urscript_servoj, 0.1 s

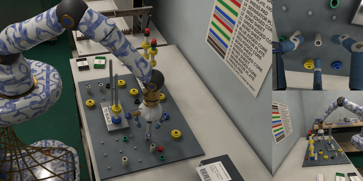R joints 27 51 3 84 -4 45 -97, 547 -234 77, 0 -1 -100, 28 96 -1, 65, tips 0 -41 147, 35 20 147, -35 20 146. Torso joints 509. Base. Camera 313 -898 913, 19 72 -67, 97 -22 4
servoj([0.4779, 0.8925, 0.0497, 1.4650, -0.0627, 0.7809, -1.6909])
rq_move(138)
set_thumb([0.000, -0.041, 0.147])
set_index([0.035, 0.020, 0.147])
set_middle([-0.035, 0.020, 0.146])
set_torso([0.509])
set_base([0.000, 0.000, 0.0000])

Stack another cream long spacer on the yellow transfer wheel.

servoj([0.4760, 0.9076, 0.0496, 1.4616, -0.0636, 0.7693, -1.6890])
rq_move(152)
set_thumb([0.000, -0.036, 0.147])
set_index([0.031, 0.018, 0.147])
set_middle([-0.031, 0.018, 0.146])
set_base([0.000, 0.000, -0.0001])
